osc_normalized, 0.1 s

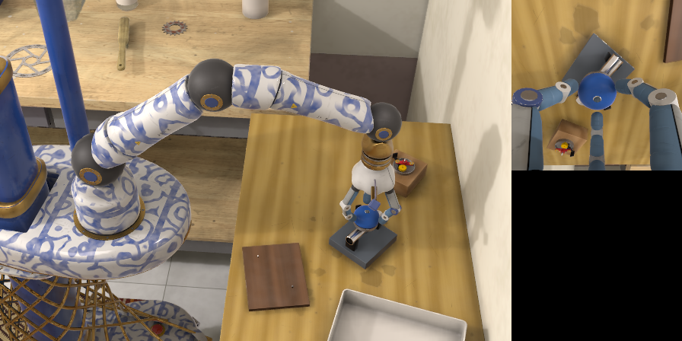R 636 71 988, 0 0 -100, -91 40 0, 55, tips 0 -35 147, 31 18 147, -30 18 146. Base. Camera 624 -995 2143, -15 69 -71, 98 21 0

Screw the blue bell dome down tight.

[-0.001, 0.000, -0.005, 0.000, 0.001, -0.012, 0.35, 0.000, 0.016, 0.000, -0.013, -0.010, 0.000, 0.013, -0.010, 0.000, 0.000, 0.000, 0.000]
